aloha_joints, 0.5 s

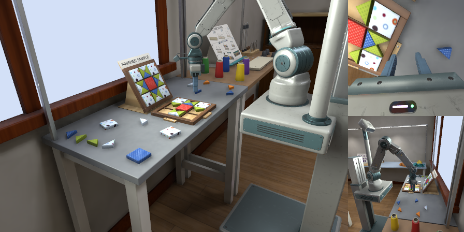R joints 23 29 37 121 -27 38 -5, 474 57 909, 0 1 -100, 60 -80 -1, 43. Torso joints 516. Base. Camera -170 1061 1300, 56 -72 -41, -80 -60 -4
[0.407, 0.500, 0.647, 2.120, -0.466, 0.668, -0.086, 0.39, 0.516, 0.000, 0.000, 0.000]

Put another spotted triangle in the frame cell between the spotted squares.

[0.663, 0.707, 0.750, 1.832, -0.611, 0.857, -0.789, 0.39, 0.516, 0.000, 0.000, 0.000]
